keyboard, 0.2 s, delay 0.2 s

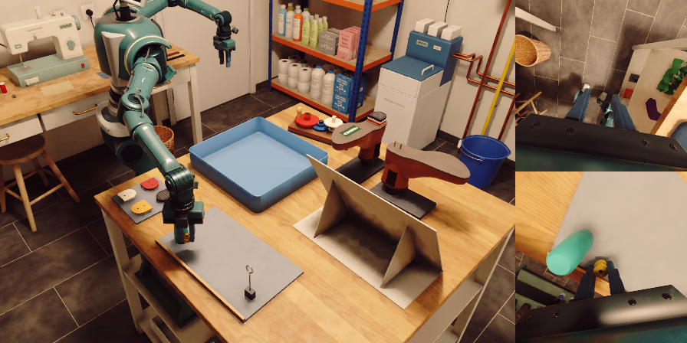R -211 920 912, -1 100 0, 100 1 -1, 22. L -157 823 1966, -1 100 0, 66 1 -75, 38. Base. Camera 985, 0 60 80, 100 0 0

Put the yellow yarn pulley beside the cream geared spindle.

R> d12 r28 w14 e2 x20
